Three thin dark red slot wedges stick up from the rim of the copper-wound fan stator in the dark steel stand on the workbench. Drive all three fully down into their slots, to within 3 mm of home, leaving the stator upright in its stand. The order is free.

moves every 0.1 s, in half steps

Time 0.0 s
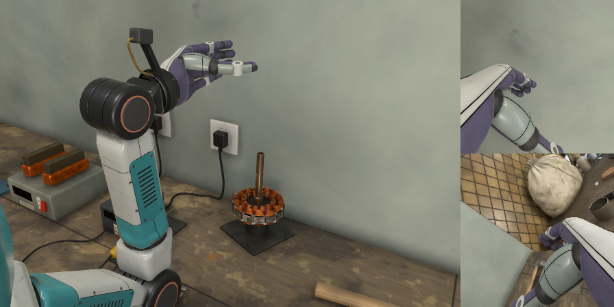C525 R549587308526509596596511474093t515490622i521603619m504605623r487605619l472601598e513633206 L506531412596492526527506404093t515510622i521397619m504395623r487394619l472398598e468620375

hold
Lt507496501i500497499m500499500
Lt534477501i501491496m500490498r500496499
Lt556447489i503477487m500481494r498486493l497496497
Lt550422469i505471479m500466482r497476485l494491493
Lt513415455i504475479m501470481r496471477l491485487
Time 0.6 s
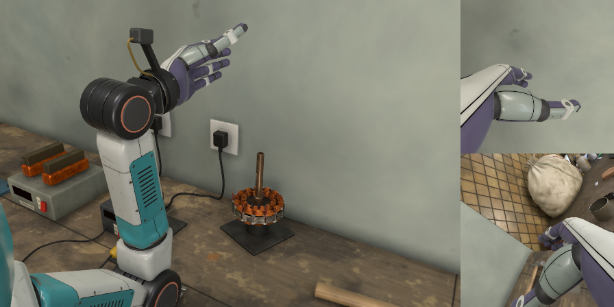C525 R549587308526509596596511474093t515490622i521603619m504605623r487605619l472601598e513633206 L506531412596492526527506404072t573461612i524374607m504374616r486380612l469394596e468620375

Lt483436463r497479481l492486485
Lt481469481i501497497m500491491r498494494l496495494
Lt490491496i499505505r499499498l498498497
Lt496507507i493526521m499513510r500506506l499502502
Lt491521512i491556527m499566523r502545522l500515512
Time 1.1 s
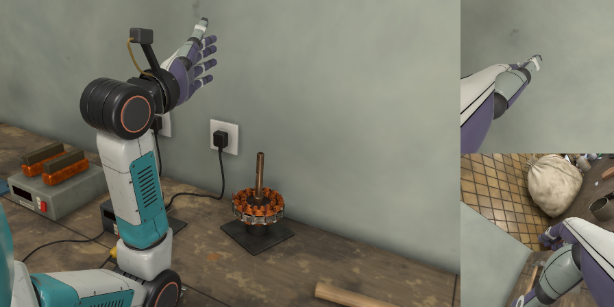C525 R549587308526509596596511474093t515490622i521603619m504605623r487605619l472601598e513633206 L506531412596492526527506404023t559401579i524370603m504356602r483363598l461382584e468620375

Lt481534509i493573518m501595502r506588508l509557517
Lt470542498i498557505m503587473r508593475l517576495
Lt474535493i501529498m502546467l516563475
Lt484520495i500508498l514528475
Lt493508496i500503499m501504492r501505491l507507486
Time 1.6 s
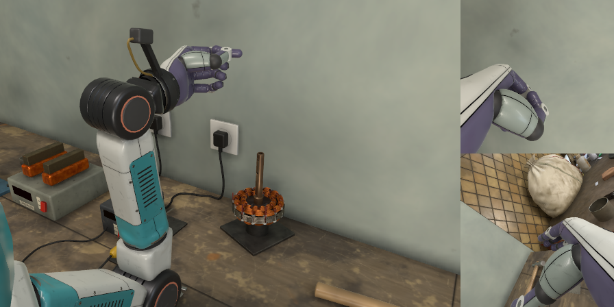C525 R549587308526509596596511474093t515490622i521603619m504605623r487605619l472601598e513633206 L506531412596492526527506404000t526451584i517444621m506462590r491467584l479465578e468620375

Lt497503498r500502494l503502493
L507504502500500506500m500501498r500501495l502501495
L518514504501500515500t497502499i500504499l500501497
L527524506504500524500l500500499
L532532508505500532500
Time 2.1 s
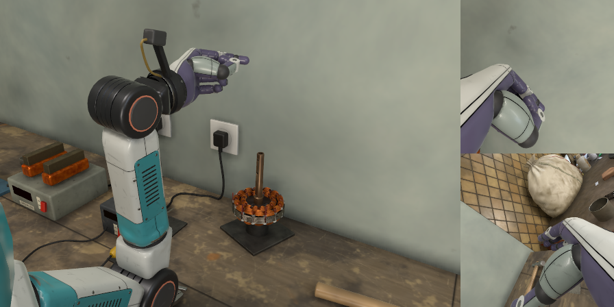C525 R549587308526509596596511474093t515490622i521603619m504605623r487605619l472601598e513633206 L510535412597502526526510404000t522454581i517449620m506464587r491469578l480468571e466620376

L534536512503500535500
L533540510504500537500
L529542511504500537500
L525544513502500537500
L521544512504500537500e471488520
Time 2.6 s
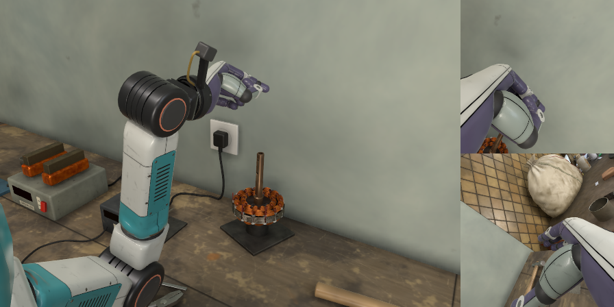C525 R549587308526509596596511474093t515490622i521603619m504605623r487605619l472601598e513633206 L519548416590534527520522405000t521455580i518450619m506464587r491469578l480467571e460617380

L518546511504500537500e468488519
L515548512501502535500e472488516
R499498498 L511548513501502535500
L507550515504500537500
L505550515504500537500
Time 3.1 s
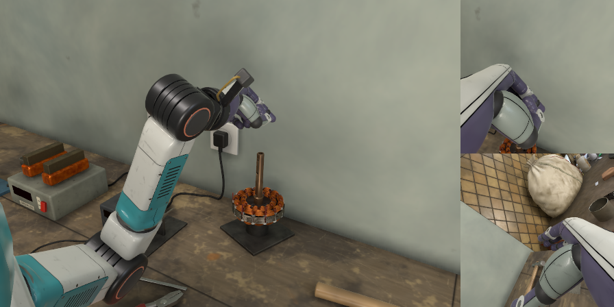C525 R549587308526509596596511474093t515490622i521603619m504605623r487605619l472601598e513633206 L522562420573562528511530405000t521455580i518450619m506464587r491469578l480467571e452614385

L503552514502500537500
L499552515503500535500
L497554516503500535500
L493552517502500537500
L491554516502500537500
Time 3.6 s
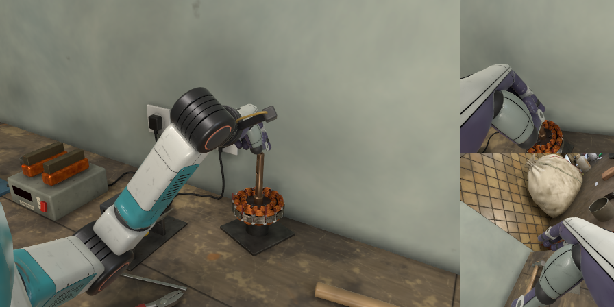C525 R549587308526509596596511474093t515490622i521603619m504605623r487605619l472601598e513633206 L521578424547583530499535406000t521455580i518450619m506464587r491469578l480467571e446612388

L489556516504500537500
L487558519504500537500e472488510
L486560520501500535500e472486510
L485556518502500531500
L491548516501500523500
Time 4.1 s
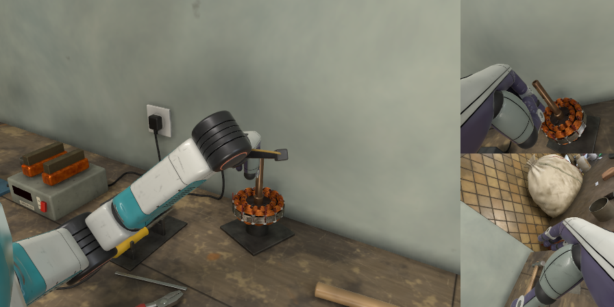C525 R549587308526509596596511474093t515490622i521603619m504605623r487605619l472601598e513633206 L516595429517593533487535407000t521455580i518450619m506464587r491469578l480467571e438609390

L495530510501500515500
hold
hold
hold
hold
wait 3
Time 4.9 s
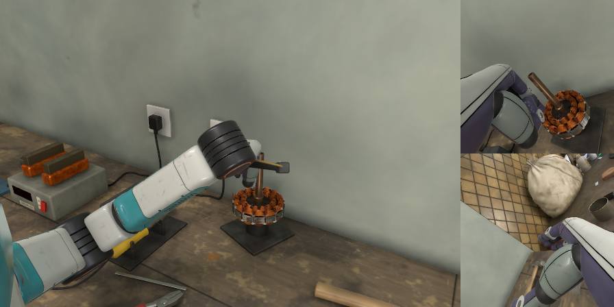C525 R549587308526509596596511474093t515490622i521603619m504605623r487605619l472601598e513633206 L515599431511594533485534407000t521455580i518450619m506464587r491469578l480467571e438609390

L515512501
L529526505
L532534506
L523536505
L515536501
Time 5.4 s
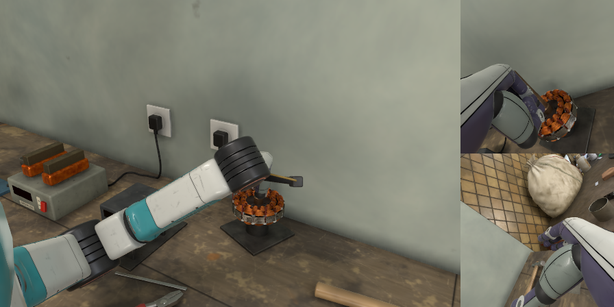C525 R549587308526509596596511474093t515490622i521603619m504605623r487605619l472601598e513633206 L522607432511594533485534407000t521455580i518450619m506464587r491469578l480467571e441612388

L511534501
L504532501
L502530499
L500524500
L500520500
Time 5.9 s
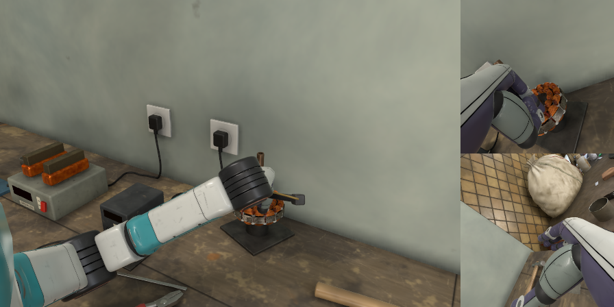C525 R549587308526509596596511474093t515490622i521603619m504605623r487605619l472601598e513633206 L523615432511594533485534407000t521455580i518450619m506464587r491469578l480467571e440616386

L501518496e493504498
L500520494
L501532496
L501544497i500503499
L500544500
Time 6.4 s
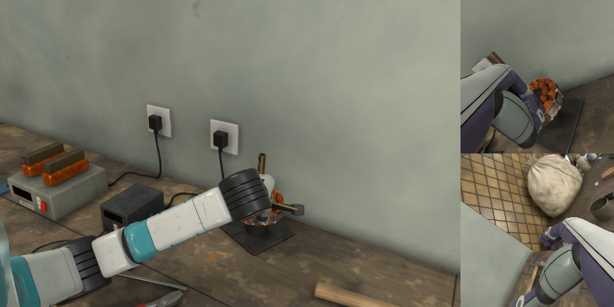C525 R549587308526509596596511474093t515490622i521603619m504605623r487605619l472601598e513633206 L523619431512593534485536408000t521455580i517449620m506464587r491469578l480467571e438617385

L499540503
Li501503499
L500526500
Li501504499
hold
L501522502
L501500502i500504498
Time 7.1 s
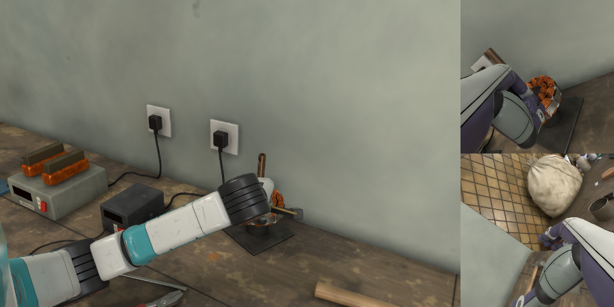C525 R549587307526509596596511474093t515490622i521603619m504605623r487605619l472601598e513633206 L523621431512593534485536408000t521455580i518449620m506464587r491469578l480467571e437618384

L498478501494502502500
L485464501498516501500i500504498
L472460499500530500500
L465470503500536500500i500500501
L468478506500538500500
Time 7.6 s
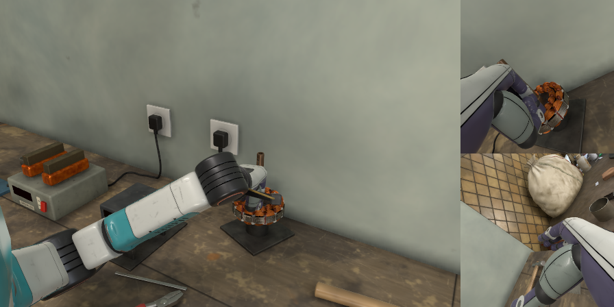C525 R549587308525509596596511474093t515490622i521603619m504605623r487605619l472601598e513633206 L518613432517594530468534412000t521455580i518453618m506464587r491469578l480467571e429615386

R500500500 L471484508500538500500
L474490511500536500500i500498501
L475496515500536500500
L477500514500538500500
L479502513500538500500
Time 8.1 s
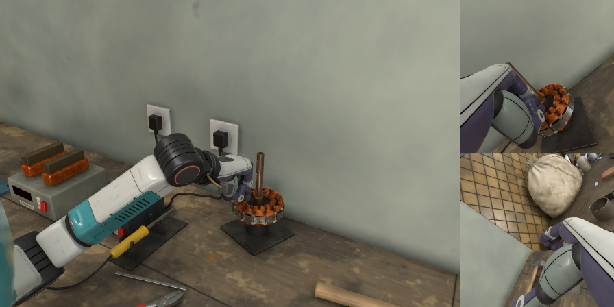C525 R549587308525509596596511474093t515490622i521603619m504605623r487605619l472601598e513633206 L512611435527594522438534429000t521455580i518450619m506464587r491469578l480467571e416616384

L482504515500534500500
L489502510500520500500
hold
L500498500
hold
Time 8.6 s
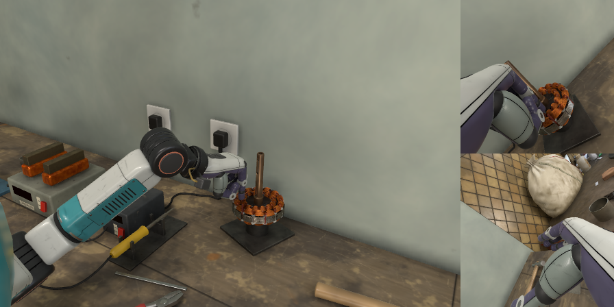C525 R549587308526509596596511474093t515490622i521603619m504605623r487605619l472601598e513633206 L509612437530594517427534440000t521455580i518450619m506464587r491469578l480467571e413615383

L500500500
L500508500
L500518500499502498500
L500522500
L500520500
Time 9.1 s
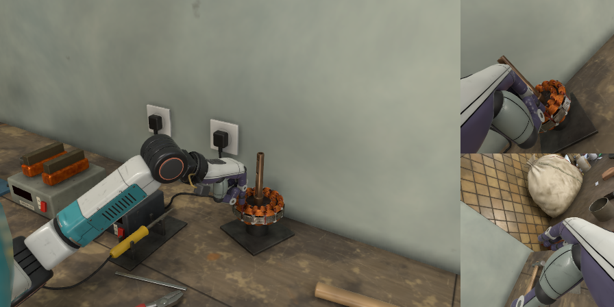C525 R549587308526509596596511474093t515490622i521603619m504605623r487605619l472601598e513633206 L510615437531594517427534441000t521455580i518450619m506464587r491469578l480467571e412617382

L497518497
L494522496
L497534497i500501500
L499544498
L500546500e493508492
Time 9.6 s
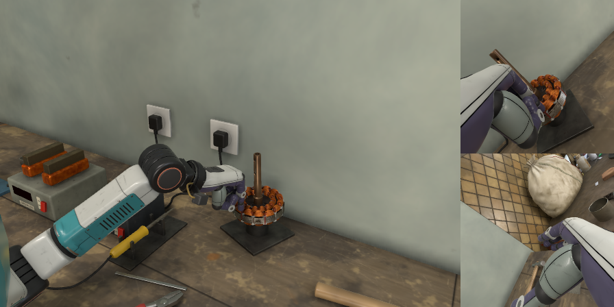C525 R549587308526509596596511474093t515490622i521603619m504605623r487605619l472601598e513633206 L509620436532593518428536441000t521455580i518449620m506464587r491469578l480467571e411620379

L501540502i500502499
L501530502
hold
Li500504499
hold
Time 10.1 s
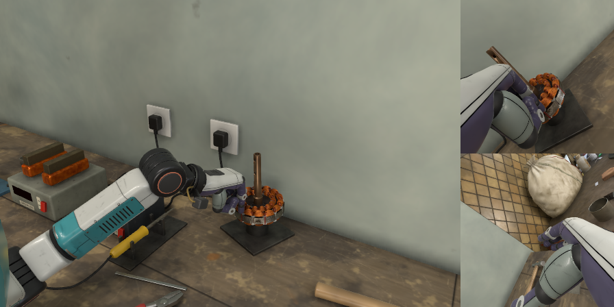C525 R549587308526509596596511474093t515490622i521603619m504605623r487605619l472601598e513633206 L509620436532593518428537441000t521455580i518450619m506464587r491469578l480467571e410620379

L501524502i500504499
L501502502i500502499
L499478503497502505500
L489466512499516503500
L482462521500530500500
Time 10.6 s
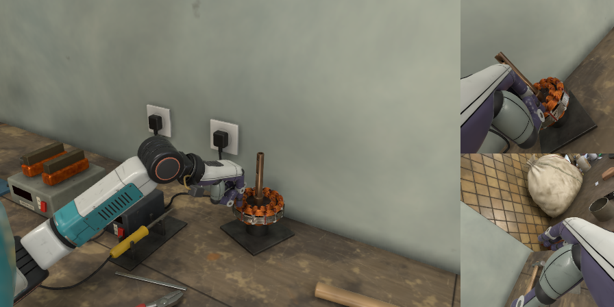C525 R549587308526509596596511474093t515490622i521603619m504605623r487605619l472601598e513633206 L508616438532594514422534447000t521455580i518451619m506464587r491469578l481467571e411616381

L481470525500536500500i500499500
L486478528500538500500
L488484527500538500500
L490490527500536500500
L494496525500536500500
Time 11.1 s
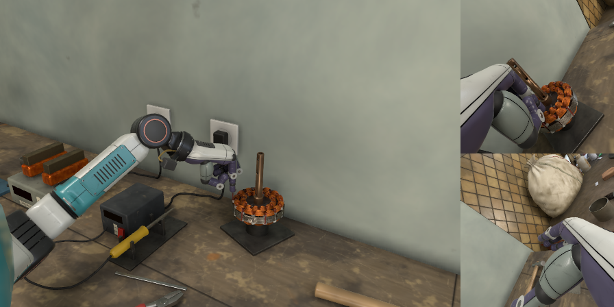C525 R549587308526509596596511474093t515490622i521603619m504605623r487605619l472601598e513633206 L505611445535594502409534477000t521455580i518450619m506464587r491469578l480467571e412607387

L496498527500538500500
L498502526500538500500
L501504521500534500500
L500502513502520499500
hold
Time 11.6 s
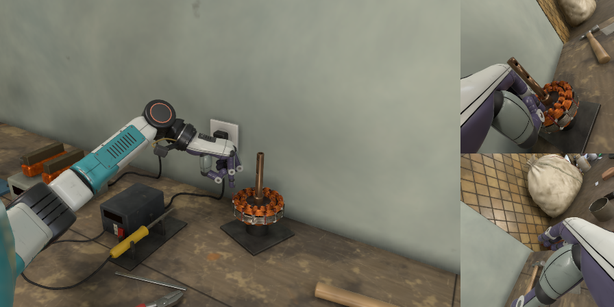C525 R549587308526509596596511474093t515490622i521603619m504605623r487605619l472601598e513633206 L504612450534594493406535503000t521455580i518450619m506464587r491469578l480467571e421597394

L498498501500502500500
L500498500
hold
L499502498
L497510499501498502500
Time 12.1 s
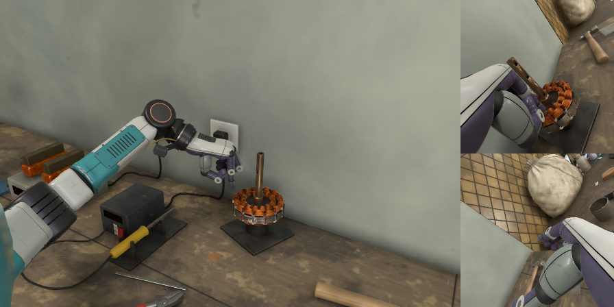C525 R549587308526509596596511474093t515490622i521603619m504605623r487605619l472601598e513633206 L504612450534594493406535504000t521455580i518450619m506464587r491469578l480467571e421597394

L497518499
L497518499
L497518499
L496520499500498500500
L493522498
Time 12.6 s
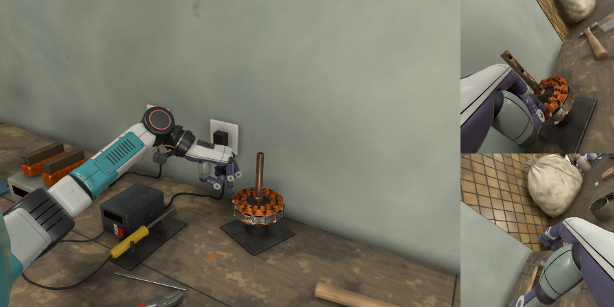C525 R549587308526509596596511474093t515490622i521603619m504605623r487605619l472601598e513633206 L504616450535594494406535503000t521455580i518449620m506464587r491469578l480467571e421600393

L494534500
L498544501i500501500
L502546499i500502499
L502540499
L502530499
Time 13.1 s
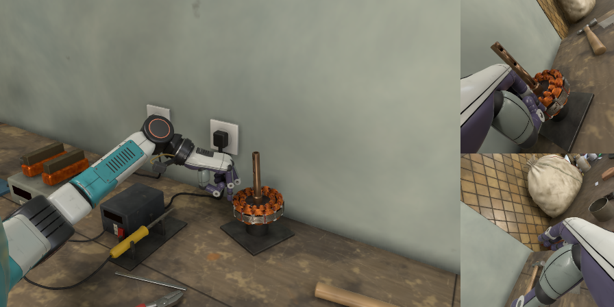C525 R549587308526509596596511474093t515490622i521603619m504605623r487605619l472601598e513633206 L503621450535593494407536503000t521455580i518449619m506464587r491469578l480467571e421603392

L500528500i501504499
Li500503499
Li501504499
L500526500i500502499
L500512500
L498494501
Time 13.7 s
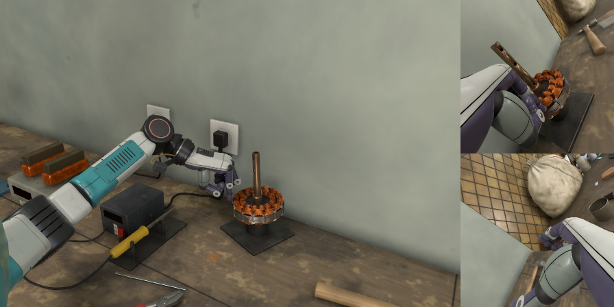C525 R549587308526509596596511474093t515490622i521603619m504605623r487605619l472601598e513633206 L504621450535594494406535503000t521455580i518450619m506464587r491469578l480467571e421602392

L497476499500500500500
L495462497503498495500
L486450496503496484500i500499500
L480448496502492476500
L471450495503490472500
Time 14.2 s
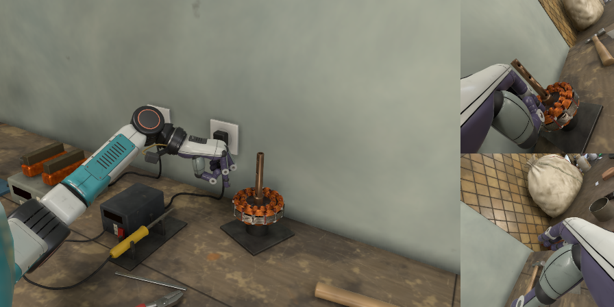C525 R549587308525509596596511474093t515490622i521603619m504605623r487605619l472601598e513633206 L501610449544590496410544500000t521455580i518450619m506464587r491469578l480467571e418605390

L464450493503492472500
L455454492503492472500e478538472
L449456492503490472500
L442460490503490472500
L439462489503492472500
